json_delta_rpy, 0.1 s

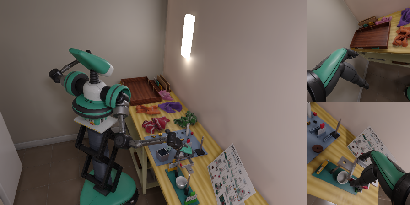R -26 -733 1071, 0 -1 -100, 76 -64 1, 78, tips 15 1 126, 23 95 127, 7 93 125, -10 42 56, -22 42 51. L 394 314 1250, 0 0 -100, -100 0 0, 96, tips 15 12 123, 21 -106 124, 4 -106 125, -13 -107 122, -28 -104 102. Base. Camera -960 -1010 2044, 75 41 -52, 50 -86 4

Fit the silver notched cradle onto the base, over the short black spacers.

{"right": {"position": {"x": -0.3, "y": -0.7, "z": -1.6}, "rotation": {"roll": -0.7, "pitch": 0.0, "yaw": 0.0}, "grip": 0.65}}
